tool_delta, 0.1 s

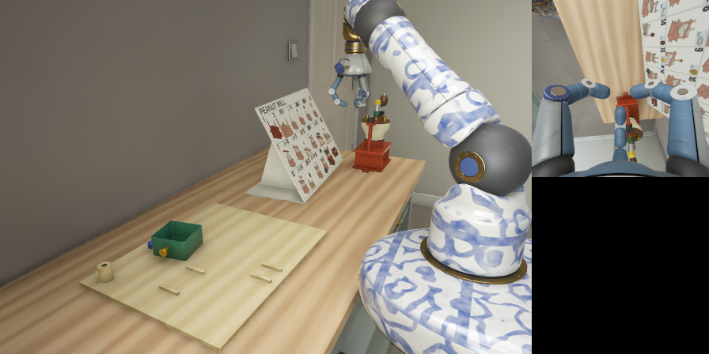R 248 215 1136, 1 100 -1, -37 1 93, 32, tips 0 -24 132, 21 12 133, -21 12 133. Base. Camera 475, -1 35 94, 100 2 0

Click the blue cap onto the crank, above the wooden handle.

R499501501500500500500t500501500i500500500m500500500 B500526501
